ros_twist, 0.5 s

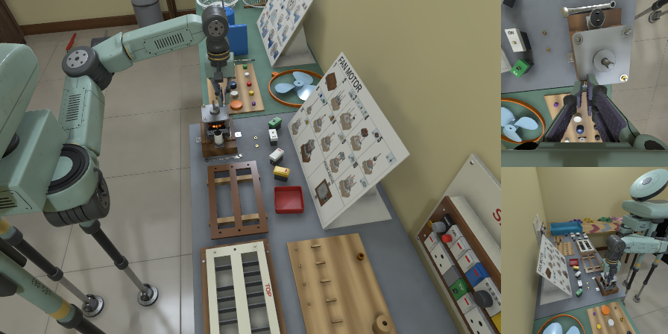R 579 384 130, 0 0 -100, -99 12 0, 7. Base. Camera 571 -477 770, 6 66 -75, 99 -14 -4

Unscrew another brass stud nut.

twist: {linear: {x: -0.011, y: -0.008, z: 0.002}, angular: {x: 0.00, y: 0.00, z: 2.12}}
gripper: {position: 0.000}
cmd_vel: {linear: {x: 0.000, y: 0.000}, angular: {z: 0.000}}
